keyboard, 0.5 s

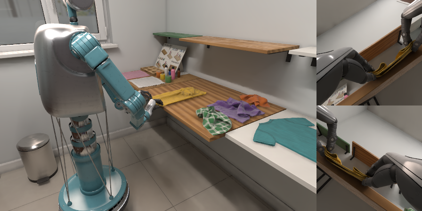R 0 538 1199, 65 31 69, 21 -95 22, 0, tips 15 38 126, 21 52 126, 4 52 128. L -69 538 1321, 93 31 21, -30 95 -7, 0, tips 13 -38 125, 22 -49 125, 6 -52 126. Base. Camera 1328, -1 41 91, 100 2 0

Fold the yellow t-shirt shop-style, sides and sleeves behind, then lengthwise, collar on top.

R> d2 r23 w2 k3 j3 L> d2 r22 w1 k1 j4 middle 0 1 -1
